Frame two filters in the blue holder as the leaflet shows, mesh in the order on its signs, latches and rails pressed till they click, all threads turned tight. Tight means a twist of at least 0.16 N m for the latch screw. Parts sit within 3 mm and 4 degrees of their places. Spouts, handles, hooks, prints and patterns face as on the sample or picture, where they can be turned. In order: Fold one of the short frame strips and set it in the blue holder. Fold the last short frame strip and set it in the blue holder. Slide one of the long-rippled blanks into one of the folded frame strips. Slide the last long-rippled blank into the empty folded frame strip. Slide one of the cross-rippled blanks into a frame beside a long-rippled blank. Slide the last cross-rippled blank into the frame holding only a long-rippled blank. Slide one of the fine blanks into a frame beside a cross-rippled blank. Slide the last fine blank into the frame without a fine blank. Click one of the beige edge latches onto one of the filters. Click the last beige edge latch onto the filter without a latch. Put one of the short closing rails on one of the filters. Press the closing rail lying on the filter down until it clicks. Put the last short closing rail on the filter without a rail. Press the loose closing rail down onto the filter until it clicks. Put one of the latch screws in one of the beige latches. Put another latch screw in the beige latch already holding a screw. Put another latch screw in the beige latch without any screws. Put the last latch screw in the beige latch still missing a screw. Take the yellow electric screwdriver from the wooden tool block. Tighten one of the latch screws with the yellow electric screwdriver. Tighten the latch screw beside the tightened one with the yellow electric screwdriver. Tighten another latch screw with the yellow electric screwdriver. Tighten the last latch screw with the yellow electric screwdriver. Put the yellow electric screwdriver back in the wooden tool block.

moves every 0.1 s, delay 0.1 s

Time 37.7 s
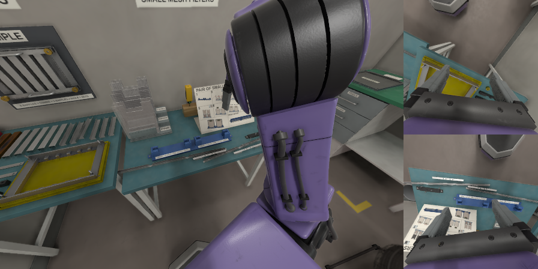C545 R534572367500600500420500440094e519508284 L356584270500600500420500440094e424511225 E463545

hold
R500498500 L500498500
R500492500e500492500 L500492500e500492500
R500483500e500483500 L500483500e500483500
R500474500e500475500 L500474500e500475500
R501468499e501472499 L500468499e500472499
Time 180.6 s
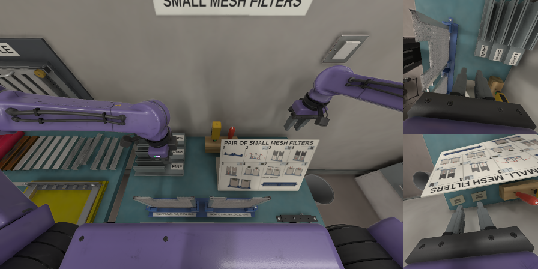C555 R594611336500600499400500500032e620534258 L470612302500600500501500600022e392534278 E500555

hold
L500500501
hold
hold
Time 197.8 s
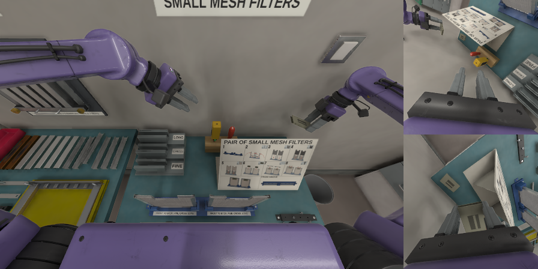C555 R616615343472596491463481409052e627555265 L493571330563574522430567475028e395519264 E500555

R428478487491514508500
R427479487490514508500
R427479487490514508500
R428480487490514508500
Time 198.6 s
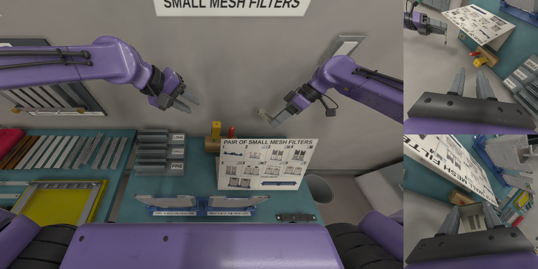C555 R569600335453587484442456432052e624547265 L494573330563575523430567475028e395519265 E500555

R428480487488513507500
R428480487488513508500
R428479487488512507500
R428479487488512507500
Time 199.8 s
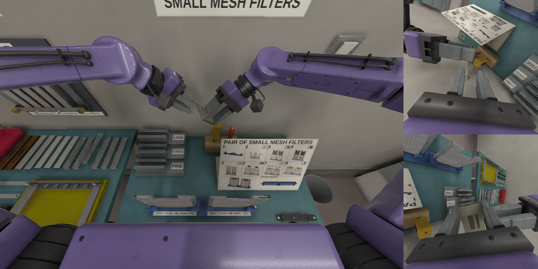C555 R504582324430568477436426479051e604531281 L494573330563574523430567475028e396519265 E500555

R500500500
hold
hold
hold
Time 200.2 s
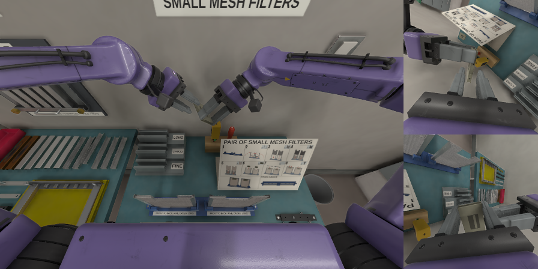C555 R503582324429567476436425480051e604531281 L494573330563574523430567475028e395519265 E500555

L505506500
L509511501500501500500
L512515502
L512515504
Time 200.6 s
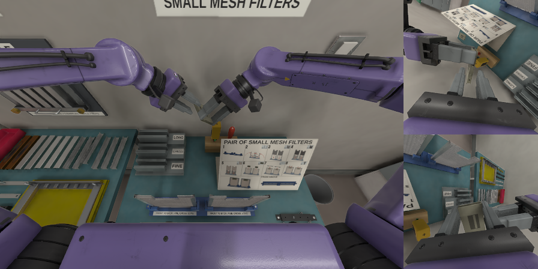C555 R503582324430567476436426480051e604531282 L496575330563574522430567475028e397518267 E500555

L512514504
L511513504
L508509502
hold
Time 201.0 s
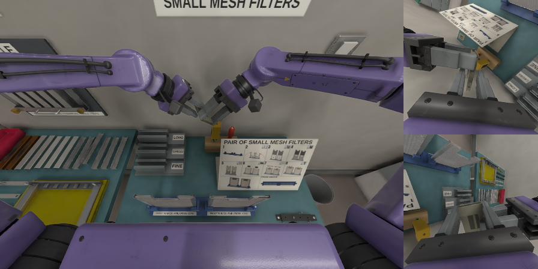C555 R503582324430567476436426480051e604531281 L500580332563575522430567476028e401518270 E500555

hold
hold
L500500500500500500472
L500500500
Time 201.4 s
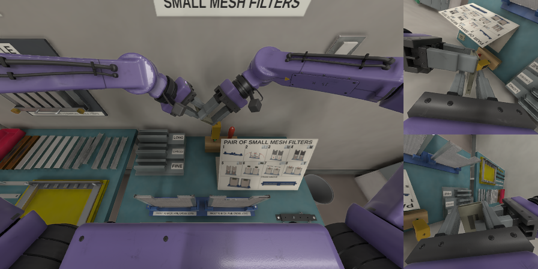C555 R503582324430567476436426480051e604531281 L500581332563574522430567476028e401518271 E500555

hold
L500500500500500500500
R500500500501500497500
hold
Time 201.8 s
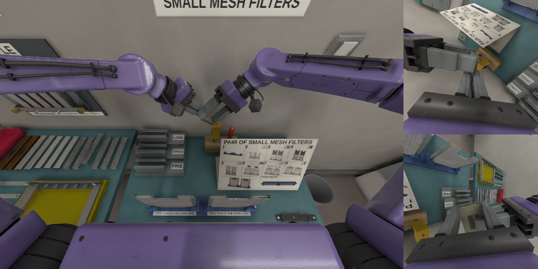C555 R503582324428565476438424480051e604532281 L500581332564573522431568476010e400518271 E500555

hold
hold
hold
R501501500501500499515
hold
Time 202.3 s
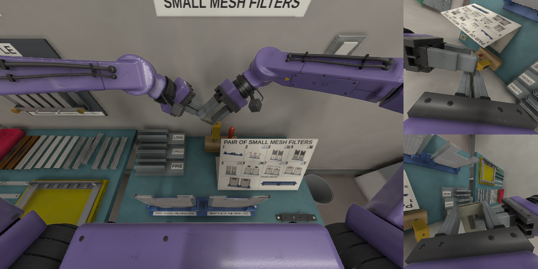C555 R503581324429566476437425480051e604532281 L500580332565573523431569476010e400519271 E500555

hold
R500500500
R508492503
R522478508
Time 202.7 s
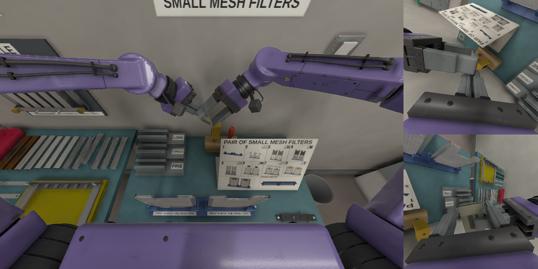C555 R503582324429567476437425479066e604531281 L500581332563574522430567476010e401518271 E500555

R529473510
R522480507 L501500499
R511491503
hold
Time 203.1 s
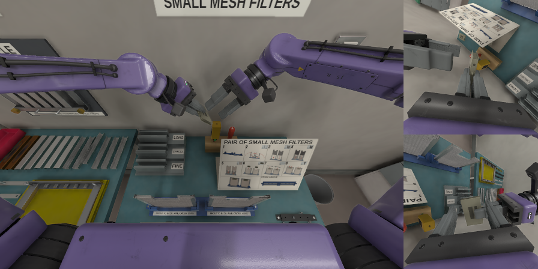C555 R511575326429567477437425479066e607531278 L500581332563574522430567476010e401518271 E500555

R499499500
hold
hold
hold
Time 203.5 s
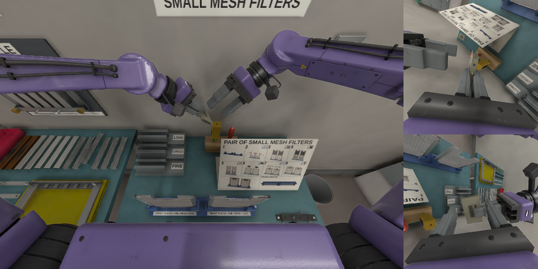C555 R511574326429567476436426479066e607531278 L500581332563574522430567476010e401518271 E500555

R505478500501500495500 L508505487497505505500e506500506
R512456501503500491500 L516511474494510510500
R525443501504500488500e493478483 L523515463491515513500
R538445500505500487500e498482480 L525515459491516514500
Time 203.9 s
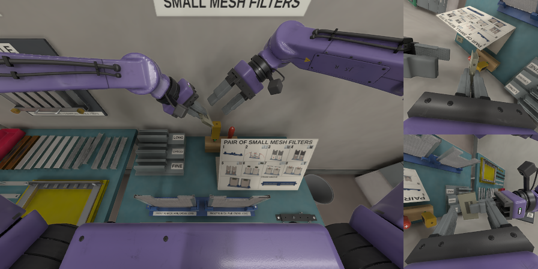C555 R513568326432570477433429479066e606528276 L502582328561578517426563477010e403517272 E500555

R553456500504500486500e504488479 L526515459490517514500
R564468501504500486500 L526515459489517514500
R571481501504500486500 L525515460489517513500
R574490501504500486500 L523514462490518511500
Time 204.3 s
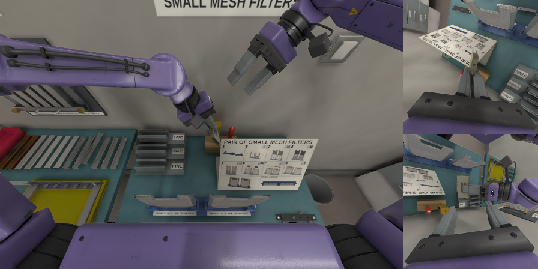C555 R528552327444581481423441475066e606523269 L511587315548588498413548486010e414515278 E500555

R576496500505500486500 L516510473499527506500
R577500500505500486500e517508482 L509504485509537499500
R576504501504500485500e518511484 L502501495516545493500
R575509501504500485500e520517489 L500500499519548491500
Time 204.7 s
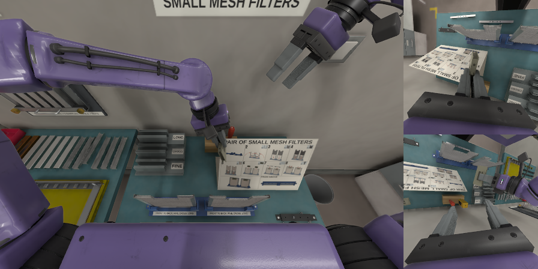C555 R556549327458590487414456472066e613525261 L517591305537591482410540518010e421518285 E500555

R574516502504500485500e521521489 L499500501520549490500
R572525501504499486500e522524488 L500500501520549490500
R565538501504499486500e523528488 L500500500520549491500
R554550500504499485500e524533489 L501501498518547492500
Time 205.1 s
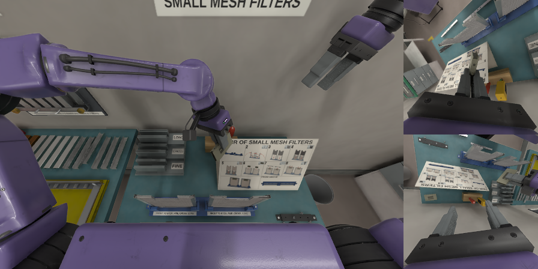C555 R581555327473596492409472470066e621532256 L517591305537591482441538572010e417526291 E500555

R538561501504500485500e523537491 L508505486509538497500
R524568501504500485500e520538492 L516509474498529503500
R513571501505500486500e516536494 L522513463491522508500
R508569501505500487500e513532495 L525514459487519510500
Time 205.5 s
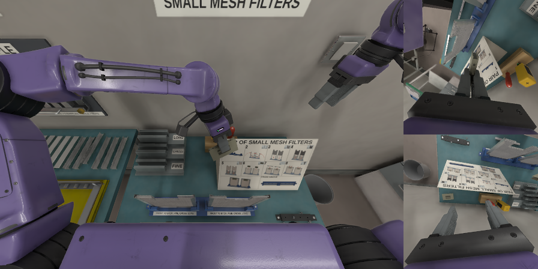C555 R593572327488599496406487470066e627542254 L519592301532592477476531592010e421530295 E500555

R504549500504500491500e508522497 L525515458486517511500
R501525500502500495500e504511499 L524515459486517510500
L522518460485517510500
R499501500 L520520464486516509500
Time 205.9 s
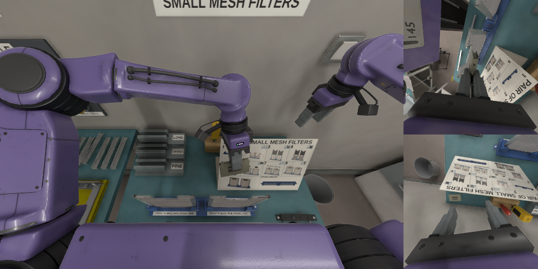C555 R594590328500600500405500469066e629550253 L527597287514590458491543590010e437533300 E500555

L514521475490511506500
L508519487495506503500
L502512496e506511504
L499506499e501507503
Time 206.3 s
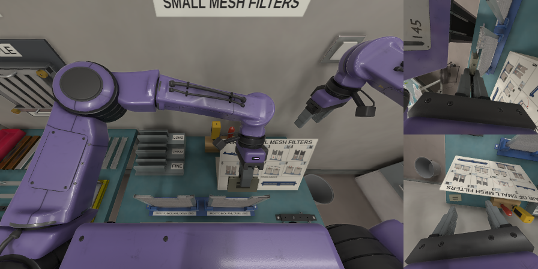C555 R594591328500600500405500469066e629551253 L533605278499584446500554584010e451540302 E500555

Le499503501
hold
hold
hold
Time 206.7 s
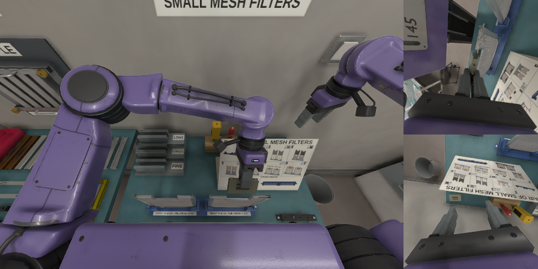C555 R594590328500600500405500469066e630551253 L533606278499584446501554584010e452541302 E500555

L499508500
L497516500
L497519499499499499500
L498515499
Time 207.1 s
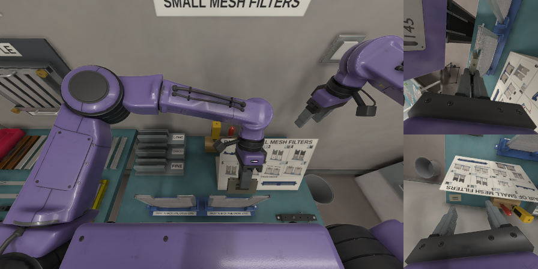C555 R594590328500600500405500469066e630551253 L532609278499584446500554584010e451542303 E500555

L499509498
L500504495500500500500
L500501493
L500500492502500500500
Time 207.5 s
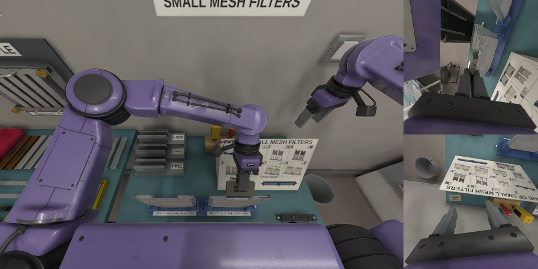C555 R594590328500600500405500469066e630551253 L532612277500584445500555584010e451543303 E500555

L500500493508500500500
L500500493516500500500
L500500493521500500500e505470484
L500500493524500500500e507467480
